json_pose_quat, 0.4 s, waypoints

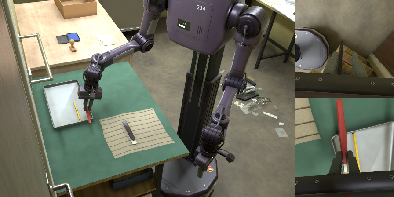R 431 -361 63, 17 -13 -98, 78 -58 21, 13. L 428 297 90, 0 0 -100, 100 0 0, 32. Base. Camera 1204 534 1086, -64 -44 -63, -60 80 5
{"right": {"position": [0.431, -0.361, 0.063], "rotation": [0.096, 0.889, 0.446, 0.046], "gripper": 0.013}, "left": {"position": [0.428, 0.297, 0.090], "rotation": [0.001, 0.709, 0.705, 0.002], "gripper": 0.032}, "base": [0.000, 0.000, 0.000]}

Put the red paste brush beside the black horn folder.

{"right": {"position": [0.374, -0.206, 0.061], "rotation": [0.094, 0.872, 0.477, 0.050], "gripper": 0.008}}
